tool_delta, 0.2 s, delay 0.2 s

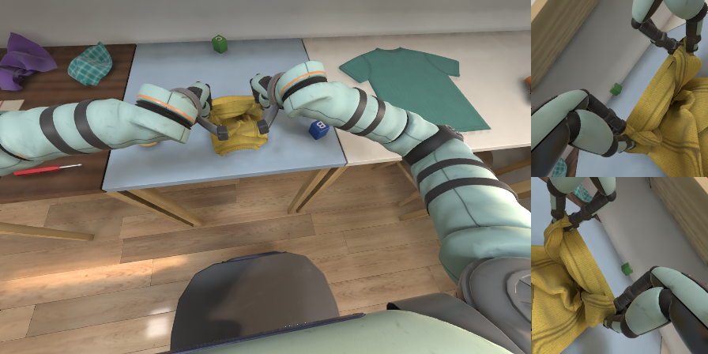R 2 347 367, -4 95 30, -55 -27 79, 1, tips 12 29 105, 16 42 105, 3 42 106. L -130 347 334, -5 95 31, -5 31 -95, 0, tips 12 -31 105, 17 -42 105, 4 -42 106. Base. Head -9 49. Camera 439, 4 91 41, 100 -4 0

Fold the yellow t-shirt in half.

R508483515495498500499t503518493i501487495m501493496 L505520513505499500500t502482492i499514495m500506497
